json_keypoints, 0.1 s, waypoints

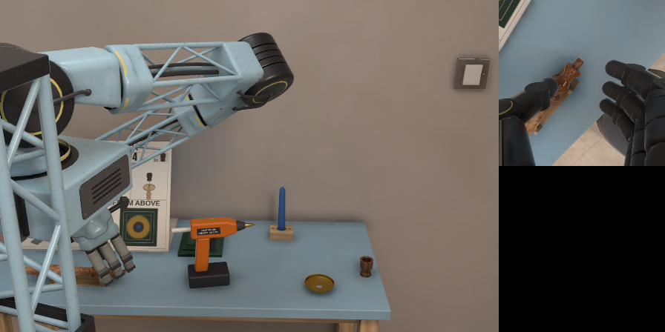R 434 123 76, 33 -6 -94, -56 -82 -14, 60, tips 0 -45 176, 30 39 178, 0 39 178, -30 39 178. Camera -658 -627 878, 87 31 -39, 34 -94 0
{"arm": {"points": [393.8, 130.5, 188.5, 456.1, 155.4, 81.3, 411.5, 89.9, 70.0], "thumb": [0.0, -44.7, 175.9], "index": [30.3, 38.5, 178.1], "middle": [0.0, 38.7, 178.2], "ring": [-30.3, 38.7, 178.1]}}

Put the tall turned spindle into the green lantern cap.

{"arm": {"points": [379.9, 178.2, 201.7, 442.0, 201.5, 94.4, 385.2, 150.5, 78.7], "thumb": [0.0, -41.5, 175.9], "index": [30.3, 38.9, 178.1], "middle": [0.0, 39.1, 178.1], "ring": [-30.3, 39.6, 178.1]}}
